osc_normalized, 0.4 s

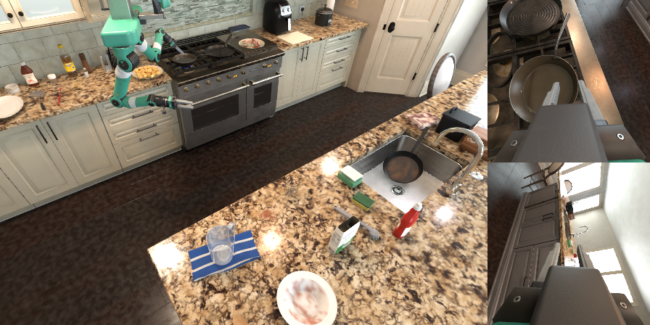R 318 -294 214, 96 -25 -10, 1 -36 93, 34. L 290 638 183, 62 16 -76, 24 -97 0, 37. Base. Camera 348 -1859 1159, 14 71 -69, 98 -19 0

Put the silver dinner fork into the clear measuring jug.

[0.000, 0.000, 0.000, 0.000, 0.000, 0.000, 0.14, 0.000, 0.000, 0.000, 0.000, 0.000, 0.000, 0.07, -0.589, 0.331, 0.237]
